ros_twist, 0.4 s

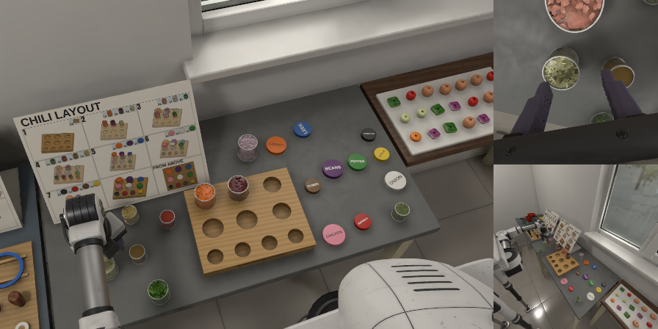R 620 374 80, 0 -1 -100, 50 -86 1, 58. Base. Camera 109 241 1165, 50 -20 -84, -33 -94 3

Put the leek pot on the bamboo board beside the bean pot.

twist: {linear: {x: -0.009, y: 0.034, z: -0.020}, angular: {x: -0.01, y: 0.00, z: -0.02}}
gripper: {position: 0.058}
cmd_vel: {linear: {x: 0.000, y: 0.000}, angular: {z: 0.000}}
